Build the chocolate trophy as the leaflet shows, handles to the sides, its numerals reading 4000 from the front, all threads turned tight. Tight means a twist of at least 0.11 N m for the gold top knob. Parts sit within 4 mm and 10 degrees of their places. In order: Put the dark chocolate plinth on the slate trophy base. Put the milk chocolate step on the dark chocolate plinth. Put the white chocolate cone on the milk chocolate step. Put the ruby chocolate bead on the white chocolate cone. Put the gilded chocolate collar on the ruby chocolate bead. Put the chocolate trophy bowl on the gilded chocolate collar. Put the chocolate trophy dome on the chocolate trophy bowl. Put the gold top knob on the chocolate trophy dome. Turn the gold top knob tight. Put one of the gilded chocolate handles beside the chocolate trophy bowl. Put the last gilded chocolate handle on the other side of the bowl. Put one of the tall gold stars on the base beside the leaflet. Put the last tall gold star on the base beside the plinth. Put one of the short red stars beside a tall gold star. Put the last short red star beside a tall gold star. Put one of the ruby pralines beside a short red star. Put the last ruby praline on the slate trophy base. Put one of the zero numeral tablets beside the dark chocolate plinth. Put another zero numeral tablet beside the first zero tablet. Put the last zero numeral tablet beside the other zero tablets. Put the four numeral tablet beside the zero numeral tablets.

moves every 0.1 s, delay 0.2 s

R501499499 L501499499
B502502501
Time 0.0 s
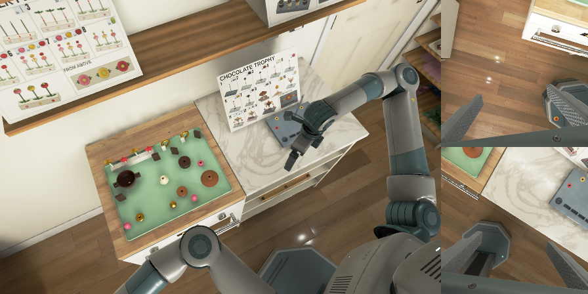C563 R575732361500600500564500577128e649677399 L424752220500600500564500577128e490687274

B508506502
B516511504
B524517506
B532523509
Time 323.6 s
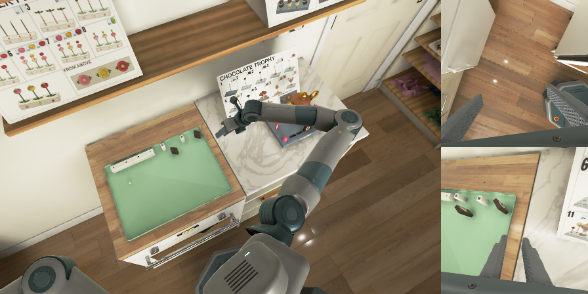C563 R501777409452587511577537552030e617715381 L340752195500600500553500585128e398687256

R482499505513481498500
R482499504513480498500
R482499504513480498500
R481499505513481499500
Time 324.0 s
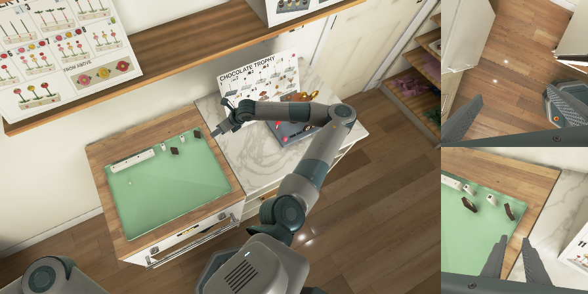C563 R495777411451586512562525574030e612712385 L340752195500600500553500585128e398687256

R478498505513481499500
R475499506513481498500
R468499508512482498500
R463500510510485499500
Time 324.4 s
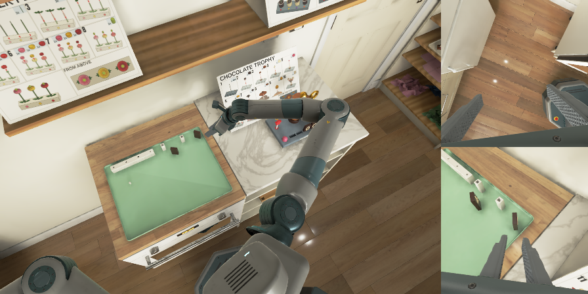C563 R488777414450585513543511590030e606709390 L340752195500600500553500585128e398687256

R463500510507490499500
R469500508e465487515
R480499504e476490509
Re488495504
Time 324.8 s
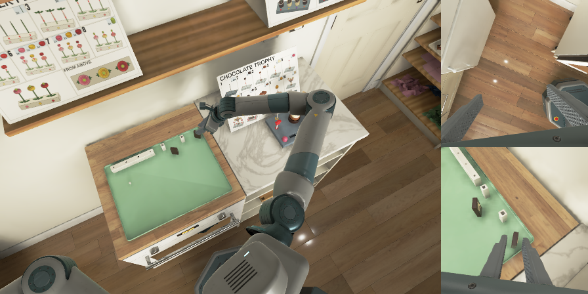C563 R475778418449585514527501596030e594705396 L340752195500600500553500585128e398687256

hold
hold
R501498499
R501500499
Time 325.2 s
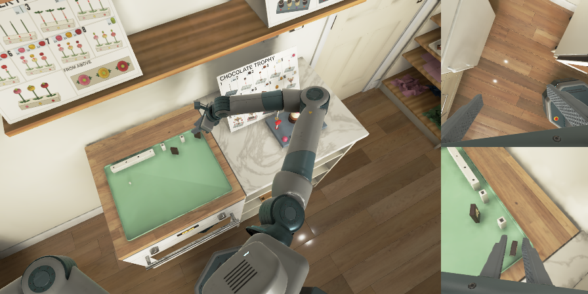C563 R471778419449585514527500596030e589703398 L340752195500600500553500585128e398687257

R502505499500501500500
R503512500500503500500
R504518500500504500500
R502519499
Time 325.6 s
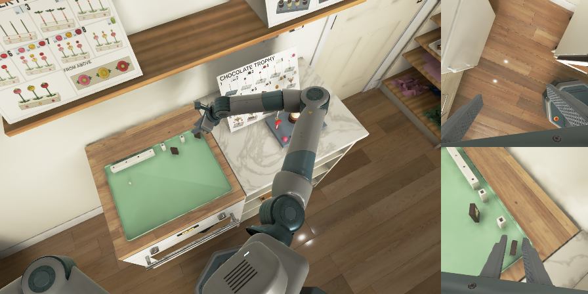C563 R472779419449585515527500596030e589703398 L340752195500600500553500585128e398687256

R502518498
R501515498
R501510499
hold
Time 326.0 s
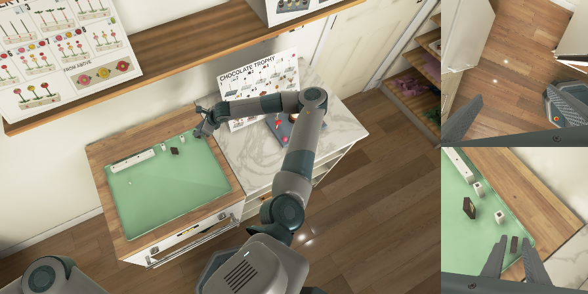C563 R472786419450585516530500595030e588704399 L340752195500600500553500585128e398687256

hold
R500498498500500500493
hold
R500498498500500500493
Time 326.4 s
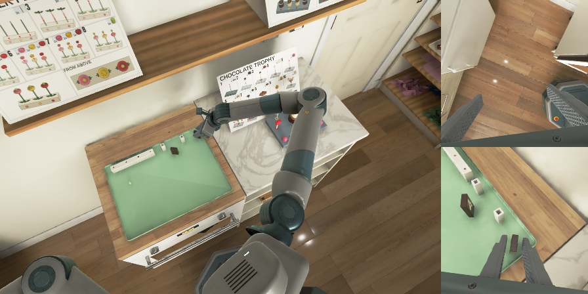C563 R473788419450585516530500595030e587704399 L340752195500600500553500585128e398687256

hold
R501499499500500500493
hold
R501499499500500500496
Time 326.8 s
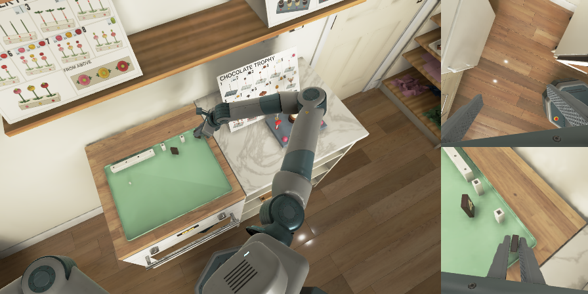C563 R472788419450585516530500595012e587704399 L340752195500600500553500585128e398687256

hold
R501499499501500500496
hold
hold
R500499499500500500500
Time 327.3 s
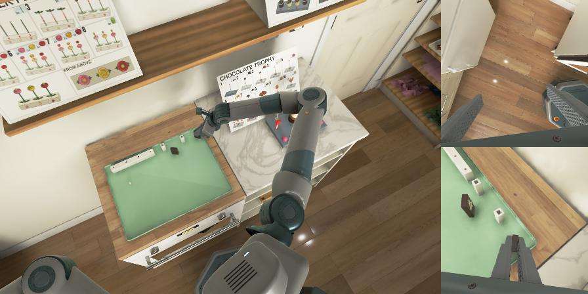C563 R473788419450585516530500595011e587704399 L340752195500600500553500585128e398687256

hold
hold
R500492499
R501484499
